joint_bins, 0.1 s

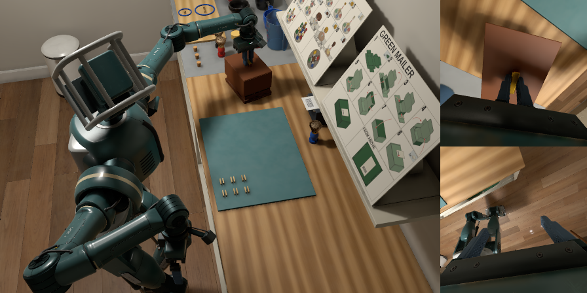R joints 35 113 -11 130 -59 97 -148, 259 -372 1119, 0 0 -100, 0 -100 0, 110. L joints 94 75 -90 57 -92 93 101, 430 634 992, 0 1 -100, -88 -47 0, 14. Torso joints 401. Base. Camera 430 -1031 2242, -6 68 -73, 100 4 -4

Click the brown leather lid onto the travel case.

128 128 128 128 128 128 128 255 127 128 128 127 131 127 129 0 128 128 128 128
